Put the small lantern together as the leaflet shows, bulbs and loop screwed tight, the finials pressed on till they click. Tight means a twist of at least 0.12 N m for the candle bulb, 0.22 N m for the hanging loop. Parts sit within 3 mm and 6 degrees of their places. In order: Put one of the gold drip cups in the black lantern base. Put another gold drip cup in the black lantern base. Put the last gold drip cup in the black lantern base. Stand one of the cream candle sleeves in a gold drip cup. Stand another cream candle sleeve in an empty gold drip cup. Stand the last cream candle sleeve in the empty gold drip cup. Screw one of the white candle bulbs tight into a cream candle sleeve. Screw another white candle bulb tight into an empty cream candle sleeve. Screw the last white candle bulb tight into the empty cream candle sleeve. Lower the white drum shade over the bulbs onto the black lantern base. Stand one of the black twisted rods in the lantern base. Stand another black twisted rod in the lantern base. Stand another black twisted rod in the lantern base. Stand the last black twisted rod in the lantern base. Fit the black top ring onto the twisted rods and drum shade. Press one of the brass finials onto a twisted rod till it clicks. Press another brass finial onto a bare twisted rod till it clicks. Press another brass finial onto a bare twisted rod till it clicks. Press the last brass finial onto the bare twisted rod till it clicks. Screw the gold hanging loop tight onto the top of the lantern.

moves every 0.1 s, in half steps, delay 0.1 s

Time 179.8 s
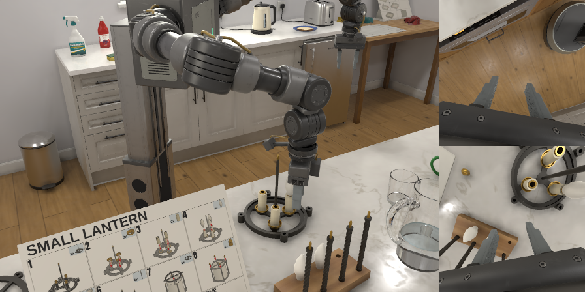C528 R546653464500600500530500595050e494558448 L623625654500600500401500517050e576540689

R497516390499522498500
R498514394499522498500
R497512407500520500500
R498508432498516501500
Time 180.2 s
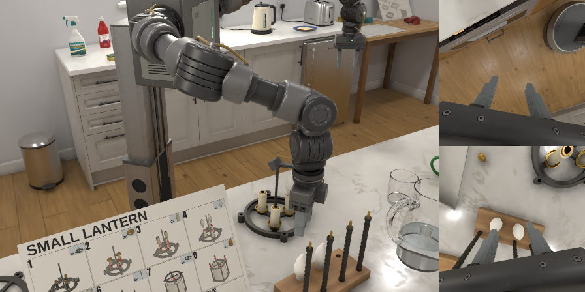C528 R546657442500600500545500589050e491561446 L623625653500600500401500517050e576541689

R499504458
R499502481497504499500
R500500496
hold
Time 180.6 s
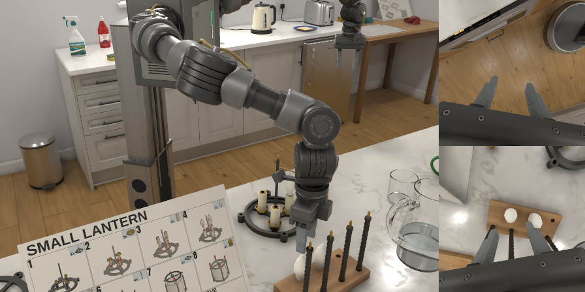C528 R545658432500600500551500586050e492563447 L623626654500600500401500517050e576540689

hold
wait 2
R501500502
hold
hold
